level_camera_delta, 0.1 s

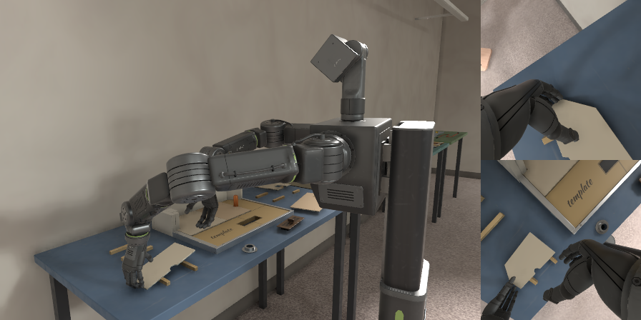R -155 387 1037, -51 60 -61, 40 80 45, 61, tips 13 3 105, 18 76 105, 3 77 105, -11 77 102, -23 78 91. L -296 510 934, 25 79 56, 45 -61 66, 63, tips 13 -2 105, 18 -76 105, 4 -79 106, -10 -77 102, -23 -78 91. Base. Camera 527, 0 19 98, 100 2 0

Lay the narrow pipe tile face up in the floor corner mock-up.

R500500500500500500499t500500500m500500500r500499500l500501500 L497479497504500497499t500500500i500500501m499503500r500500500l499500500 B500500500
